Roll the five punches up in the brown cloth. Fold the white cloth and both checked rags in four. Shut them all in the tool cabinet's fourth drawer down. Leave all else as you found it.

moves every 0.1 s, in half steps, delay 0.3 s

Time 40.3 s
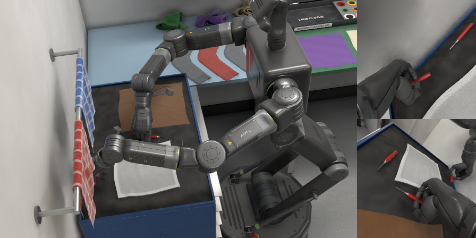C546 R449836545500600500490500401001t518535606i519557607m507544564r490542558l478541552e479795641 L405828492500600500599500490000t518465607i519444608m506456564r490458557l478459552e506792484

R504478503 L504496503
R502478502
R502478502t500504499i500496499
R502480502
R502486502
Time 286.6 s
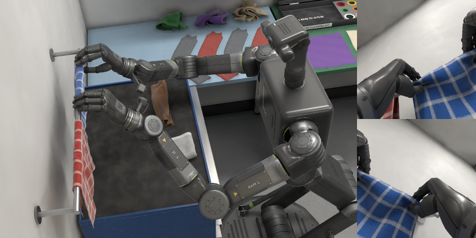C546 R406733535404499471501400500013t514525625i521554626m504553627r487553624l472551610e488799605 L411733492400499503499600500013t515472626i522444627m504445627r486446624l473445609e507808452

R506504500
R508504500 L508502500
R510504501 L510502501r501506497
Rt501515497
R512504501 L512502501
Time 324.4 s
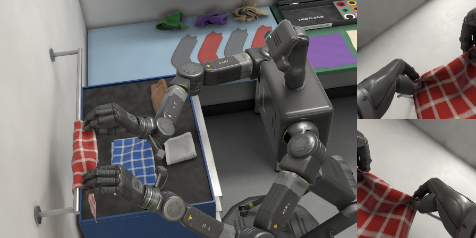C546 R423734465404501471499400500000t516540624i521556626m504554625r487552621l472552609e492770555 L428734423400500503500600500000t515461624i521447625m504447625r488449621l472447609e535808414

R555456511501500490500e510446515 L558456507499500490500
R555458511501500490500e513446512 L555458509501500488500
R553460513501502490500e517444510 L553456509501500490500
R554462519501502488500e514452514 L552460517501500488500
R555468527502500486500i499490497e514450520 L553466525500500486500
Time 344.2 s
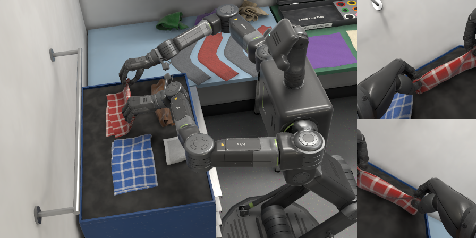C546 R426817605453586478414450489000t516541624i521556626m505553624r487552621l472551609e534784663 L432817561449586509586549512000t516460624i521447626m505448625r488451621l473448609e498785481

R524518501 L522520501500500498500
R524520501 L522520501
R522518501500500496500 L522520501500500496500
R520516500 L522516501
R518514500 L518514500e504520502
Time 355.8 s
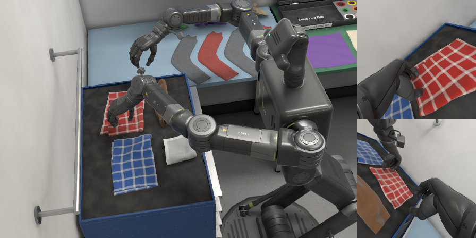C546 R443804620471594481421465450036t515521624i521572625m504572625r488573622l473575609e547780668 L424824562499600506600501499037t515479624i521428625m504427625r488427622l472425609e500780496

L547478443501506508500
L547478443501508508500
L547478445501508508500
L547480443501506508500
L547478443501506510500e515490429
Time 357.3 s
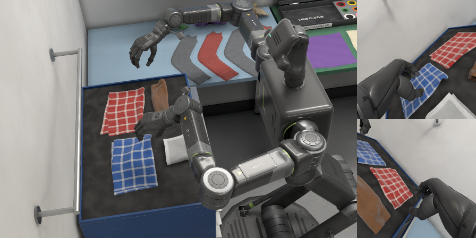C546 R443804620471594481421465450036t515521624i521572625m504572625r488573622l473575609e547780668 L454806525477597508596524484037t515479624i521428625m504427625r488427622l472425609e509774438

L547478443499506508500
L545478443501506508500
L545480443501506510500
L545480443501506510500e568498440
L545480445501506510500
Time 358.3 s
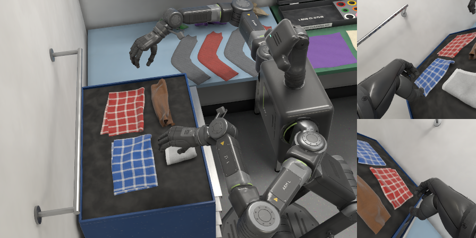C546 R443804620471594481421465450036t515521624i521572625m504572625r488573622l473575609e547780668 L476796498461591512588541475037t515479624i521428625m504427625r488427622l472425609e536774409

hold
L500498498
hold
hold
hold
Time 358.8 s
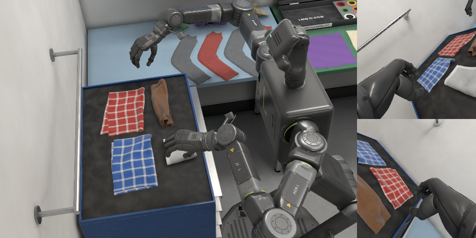C546 R443804620471594481421465450036t515521624i521572625m504572625r488573622l473575609e547780668 L480794493459590513586543472037t515479624i521428625m504427625r488427622l472425609e543774404

hold
L500500498
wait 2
E507501
E525504
E553509
E585514
E616519
E640523
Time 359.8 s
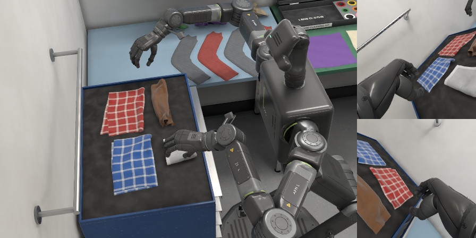C546 R443804620471594481421465450036t515521624i521572625m504572625r488573622l473575609e547780668 L480794493459590513586543472037t515479624i521428625m504427625r488427622l472425609e543774404

E656526
E664527
E661527
E650525
E630522
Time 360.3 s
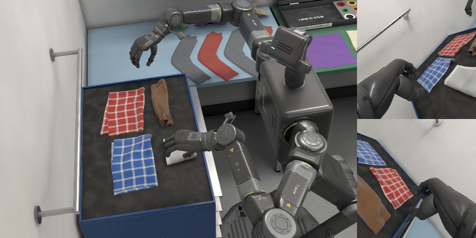C546 R443804620471594481421465450036t515521624i521572625m504572625r488573622l473575609e547780668 L480794493459590513586543472037t515479624i521428625m504427625r488427622l472425609e543774404

E602517
E568511
hold
hold
hold
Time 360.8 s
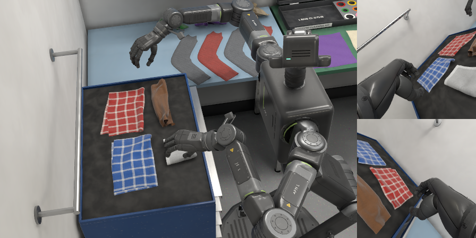C546 R443804620471594481421465450036t515521624i521572625m504572625r488573622l473575609e547780668 L480794493459590513586543472037t515479624i521428625m504427625r488427622l472425609e543774404

hold
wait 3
E494501
E476502
E448504
E415506
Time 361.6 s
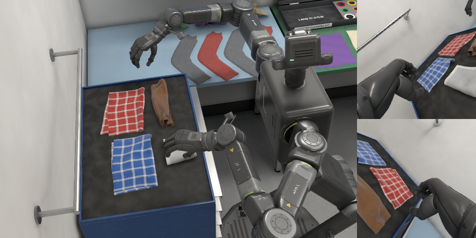C546 R443804620471594481421465450036t515521624i521572625m504572625r488573622l473575609e547780668 L480794493459590513586543472037t515479624i521428625m504427625r488427622l472425609e543774404

E385508
E360509
E343510
E336511
E339511
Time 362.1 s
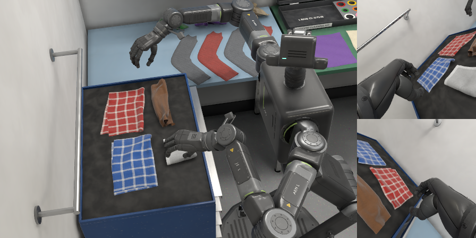C546 R443804620471594481421465450036t515521624i521572625m504572625r488573622l473575609e547780668 L480794493459590513586543472037t515479624i521428625m504427625r488427622l472425609e543774404

E350510
E370509
E398507
E432505
hold
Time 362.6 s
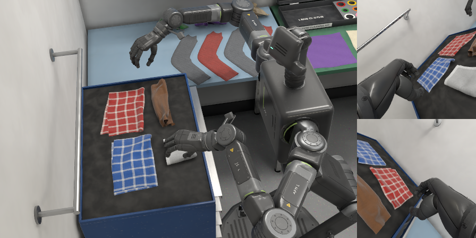C546 R443804620471594481421465450036t515521624i521572625m504572625r488573622l473575609e547780668 L480794493459590513586543472037t515479624i521428625m504427625r488427622l472425609e543774404

hold
hold
hold
hold
hold
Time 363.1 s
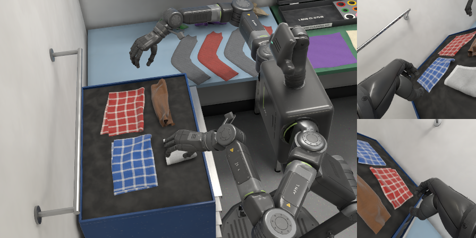C546 R443804620471594481421465450036t515521624i521572625m504572625r488573622l473575609e547780668 L480794493459590513586543472037t515479624i521428625m504427625r488427622l472425609e543774404

hold
B496499500
B486496501
B471491502
B457487503
B448484503
B445483504
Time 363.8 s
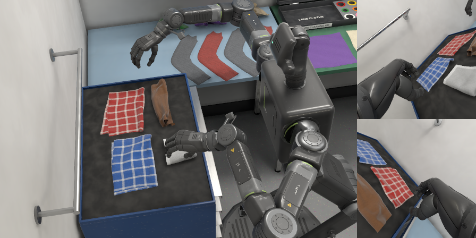C546 R444804620471594482421466450036t515521624i521572625m504572625r488573622l473575609e549780668 L481795493460591513586542472037t515479624i521428625m504427625r488427622l472425609e545774405

B448483504
B457487503
B470491502
B486496501
L489504490
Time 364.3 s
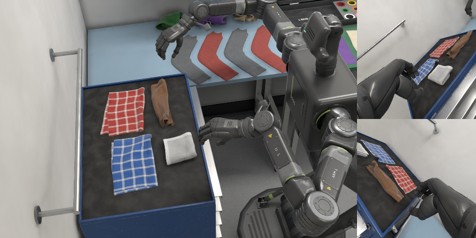C546 R472803631471594481422465449036t515521624i521572625m504572625r488573622l473575609e572780679 L510794505459590512586543473037t515479624i521428625m504427625r488427622l472425609e571774416

hold
hold
hold
hold
hold
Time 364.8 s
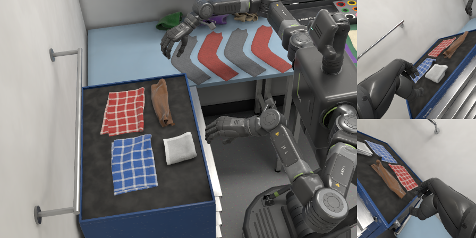C546 R474804632472594481422466448036t515521624i521572625m504572625r488573622l473575609e578780682 L513795506460591512587542474037t515479624i521428625m504427625r488427622l472425609e579775419

hold
hold
hold
R500496498 L500498498
Re498508500 Le498504500
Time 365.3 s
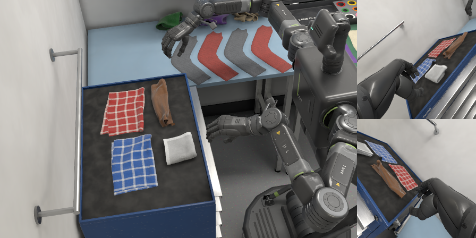C546 R476804633471594481422465448036t515521624i521572625m504572625r488573622l473575609e579780682 L514794506459590512587543474037t515479624i521428625m504427625r488427622l472425609e579774419

Re498514500 L502496498e496508499
Re496522499 Le494512501
R500494498e494526499 Le494514501
Re492534499 L500496498e492518501
Re490538499 Le490520503
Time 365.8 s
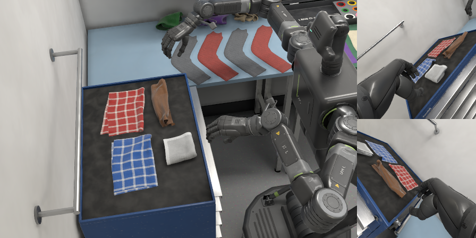C546 R476804633471594481422466448036t515521624i521572625m504572625r488573622l473575609e578782682 L514794506459590512587543474037t515479624i521428625m504427625r488427622l472425609e579775419

Re488542498 Le488522502
R500494498e486542498 Le486524502
Re484544498 Le483526504
Re482542497 Le483526504
Re482542497 Le483524504
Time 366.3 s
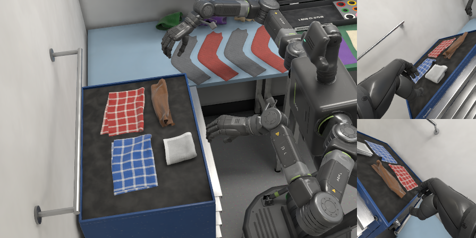C546 R476804633471594481422465448036t515521624i521572625m504572625r488573622l473575609e576790682 L514794506459590512587543474037t515479624i521428625m504427625r488427622l472425609e577780419

Re480542497 Le483524504
R503498496e478542497 Le481524503
Re478544497 L502500498e481526505
R500498498e477540495 Le481524505
Re480532495 Le483520504
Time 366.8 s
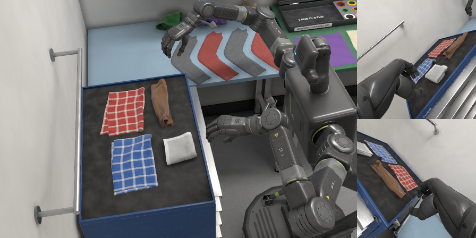C546 R475803633471594481422465448036t515521624i521572625m504572625r488573622l473575609e572800681 L514794506459590512587543474037t515479624i521428625m504427625r488427622l472425609e573786420

R500500498e486524498 L500500498e490514503
Re492514499 Le494510501
hold
hold
R502498498
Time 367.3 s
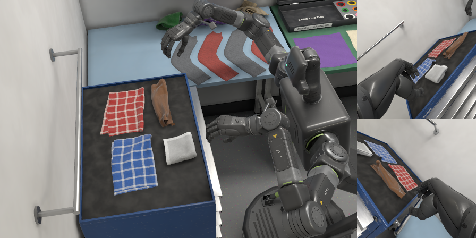C546 R475804633471594481422465448036t515521624i521572625m504572625r488573622l473575609e567809680 L514794506459590512587543474037t515479624i521428625m504427625r488427622l472425609e568791421

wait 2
E500499
E500489
E500467
E500447
E500441
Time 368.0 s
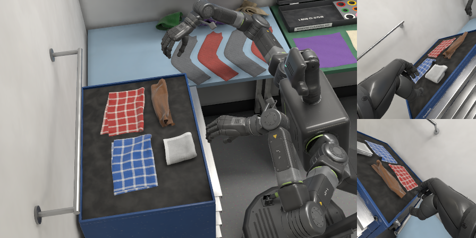C546 R475804633471594481422465448036t515521624i521572625m504572625r488573622l473575609e567809680 L514794506459590512587543474037t515479624i521428625m504427625r488427622l472425609e568791421

E500456
hold
hold
L502498498
hold
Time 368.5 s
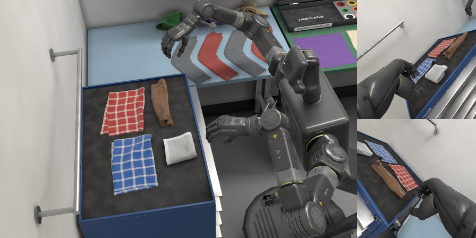C546 R475804633471594481422465448036t515521624i521572625m504572625r488573622l473575609e567809680 L514794506459590512587543474037t515479624i521428625m504427625r488427622l472425609e568791421

hold
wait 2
Le514486498
Le527476494
Le535468495
Le537468493
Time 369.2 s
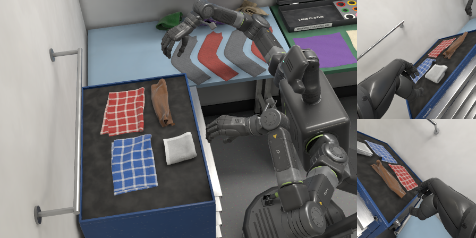C546 R475804633471594481422465448036t515521624i521572625m504572625r488573622l473575609e567809680 L514794506459590512587543474037t515479624i521428625m504427625r488427622l472425609e568791421

Le537468495
Lt500501500i500499500r500499500l500499500e537468497
L505504507500504500500t500506500i500494500m500494500r500493500l500493500
L507512521500512500500t500509500i500491500m500491500r500491500e505488505
L512524544498522498500i500493500m500493500l500494500
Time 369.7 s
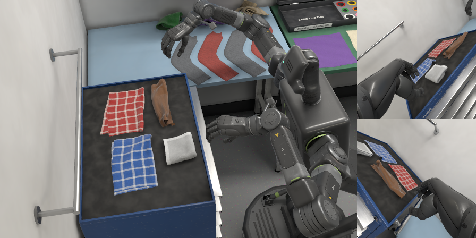C546 R475804633471594481422465448036t515521624i521572625m504572625r488573622l473575609e566810680 L514794506459590512587543474037t515479624i521428625m504427625r488427622l472425609e575784420

L515534565498530498500l500497500
L517540577498534498500
L519542581498538498500
L519542579499538496500
L521542580499538496500e447500533
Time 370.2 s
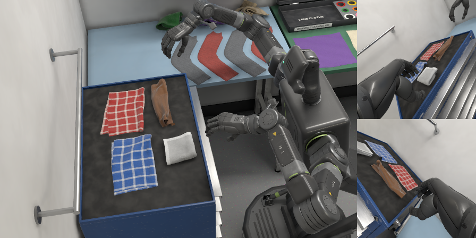C546 R475804633471594481422465448036t515521624i521572625m504572625r488573622l473575609e566810680 L516800516463591517582541460054t515488624i521419625m504419625r488418622l472416609e575781422

L519542579499538496500e446498537
L519542581498538498500
L519544579498536498500
L519546579498536498500
L518552573504532501500
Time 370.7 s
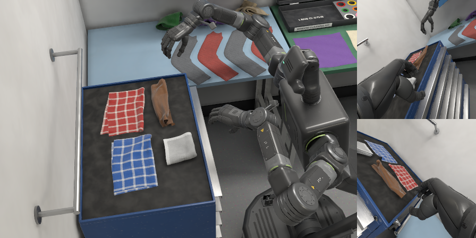C546 R475804633471594481422465448036t515521624i521572625m504572625r488573622l473575609e566810680 L521810537472593525567537435054t515488624i521419625m504419625r488418622l472416609e563781429

L517560567509526505500
L515572553516518512500
L512582540524510518500
L510588528531502521500
L507586519535496521500
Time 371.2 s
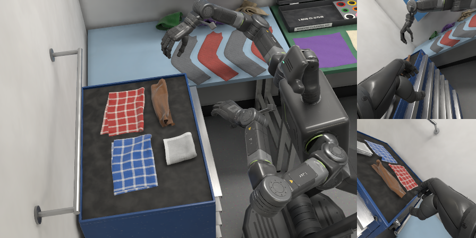C546 R475804633471594481422466448036t515521624i521572625m504572625r488573622l473575609e566810680 L525823555479592534547540421054t515488624i521419625m504419625r488418622l472416609e547787439

L508584517535492521500e509700505
L508586517535490523500e537702507
L508586517535492523500e567696510
L506590515535492523500e593686511
L504586513533492523500e615666516
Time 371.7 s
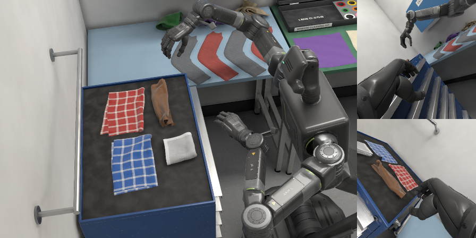C546 R475804633471594481422466448036t515521624i521572625m504572625r488573622l473575609e566810680 L526843563465576555539565435054t515488624i521419625m504419625r488418622l472416609e541825441

L504582513531490523500e634652527
L507574509527490520500
L506566501522488515500
L505562493516486512500e639586544
L504560488513484510500e608556538
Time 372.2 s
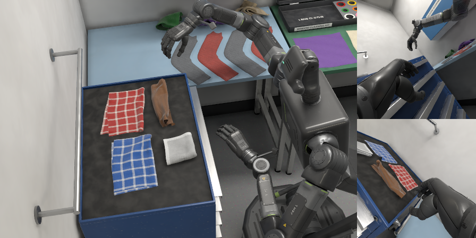C546 R475804633471594481422465448036t515521624i521572625m504572625r488573622l473575609e566810680 L526861567450553569530585457054t515488624i521419625m504419625r488418622l473416609e563867445

L503562478511478510500
L503566464509468509500
L505564450505462507500
L504560444502460502500
L500556441500458500500
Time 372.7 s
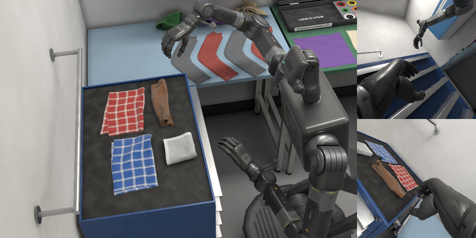C546 R475804633471594481422465448036t515521624i521572625m504572625r488573622l473575609e566810680 L527876565437538568525593472054t515488624i521419625m504419625r488418622l473416609e592885453

L500556441500458500500
L500556441500458500500
L498556443500458500500
L498556443500458500500
L498558443500458500500
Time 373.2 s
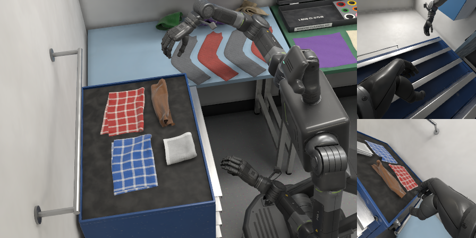C546 R475804633471594481422465448036t515521624i521572625m504572625r488573622l473575609e566810680 L526891552417534545530594484054t515488624i521419625m504419625r488418622l473416609e604887454

L498558443500458500500
L496558443500458500500
L497552447500462500500
L497544453498466500500
L497534463500474500500
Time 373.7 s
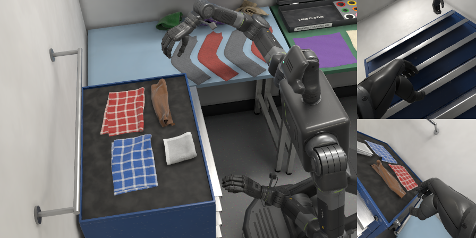C546 R475804633471594481422465448036t515521624i521572625m504572625r488573622l473575609e566810680 L525905537407534514534594495054t515488624i521419625m504419625r488418622l472416609e613890461

L498526473500480498500
L500516484500488498500
hold
hold
hold
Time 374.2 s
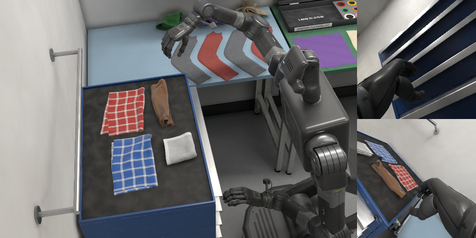C546 R475804633471594481422465448036t515521624i521572625m504572625r488573622l473575609e566810680 L525916525407534489534594504054t515488624i521419625m504419625r488418622l473416609e616892469

hold
hold
L498500500
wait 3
L493496495499500508500
L487496492498500516500
L477494489496500526500
L472494486496500530500
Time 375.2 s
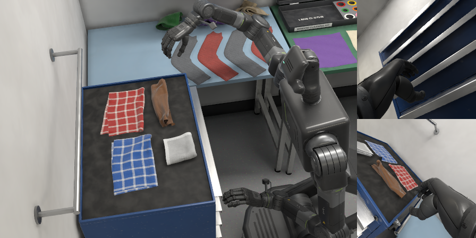C546 R475804633471594481422465448036t515521624i521572625m504572625r488573622l473575609e566810680 L525917525407534488534594505054t515488624i521419625m504419625r488418622l473416609e616892470

L464492483495500534500
L462492482495500532500
L462494486499500524500
L465496491500500512500
L473498494499500504500
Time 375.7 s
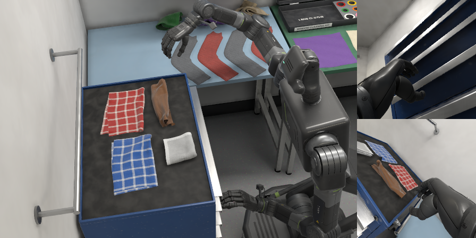C546 R475804633471594481422465448036t515521624i521572625m504572625r488573622l473575609e566810680 L519915522402515487514599502054t515488624i521419625m504419625r488418622l473416609e608894472

L480498495
hold
hold
hold
hold
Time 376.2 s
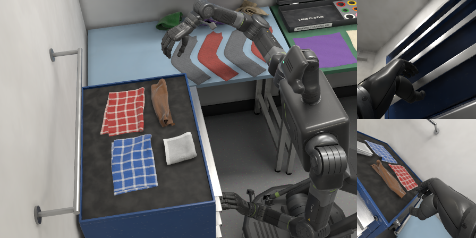C546 R475804633471594481422465448036t515521624i521572625m504572625r488573622l473575609e566810680 L511914520401503487503600500054t515488624i521419625m504419625r488418622l473416609e600894475

L500500498
L498500498
L494500499
L490500499
L490500499
L490500497
L490500497
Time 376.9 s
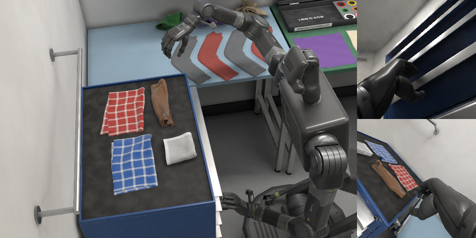C546 R475804633471594481422465448036t515521624i521572625m504572625r488573622l473575609e566810680 L510914520401503487503600500054t515488624i521419625m504419625r488418622l473416609e599894475

L492498497502498500500
hold
hold
hold
hold
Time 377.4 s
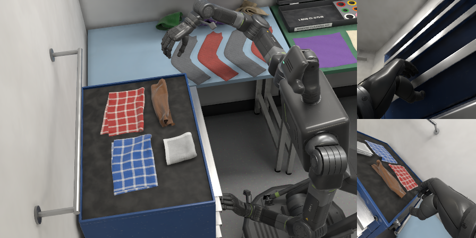C546 R475804633471594481422465448036t515521624i521572625m504572625r488573622l473575609e566810680 L508914520401503487503600501054t515488624i521419625m504419625r488418622l473416609e597894476

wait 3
Lt500494500i500505500m500505500r500505500l500505500
hold
Li500505500m500505500r500505500l500505500
Lt500496500i500505500m500505500r500505500l500505500
Lt500496500i500505500m500505500r500505500l500505500
Li500505500m500505500r500505500l500505500
Lt500496500i500505500m500505500r500506500l500505500
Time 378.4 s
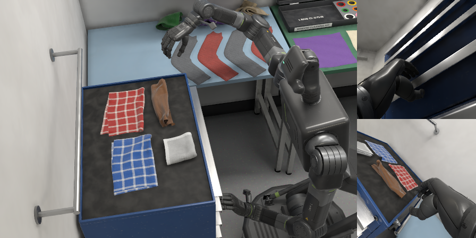C546 R475804633471594481422465448036t515521624i521572625m504572625r488573622l473575609e566810680 L508914520401503486503600501044t515483624i521424626m504424625r488423622l473421609e597894476

Lt500496500i500505500m500505500r500506500l500505500
Lt500496500i500506500m500505500r500506500l500505500
Lt500496500i500506500m500505500r500506500l500505500
Lt499496500i500506500m500505500r500506500l500505500
Lt499496500i500506500m500505500r500506500l500505500
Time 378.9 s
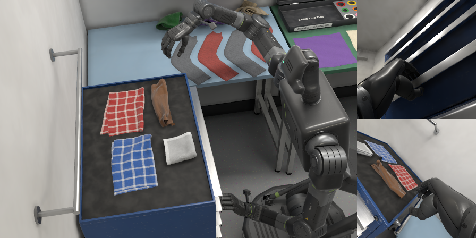C546 R475804633471594481422465448036t515521624i521572625m504572625r488573622l473575609e566810680 L508914520401503486503600501030t515477624i521432626m504432625r488432622l473430609e597894476

Lt500496500i500506500m500505500r500506500l500505500
Lt500501500i500506500m500505500r500506500l500505500
Lt500498500i500502499m500501500r500502499l500506500
Lt501485496i499508497m500502498r500504498l500505500
Lt503471490i499513494m500505497r501505498
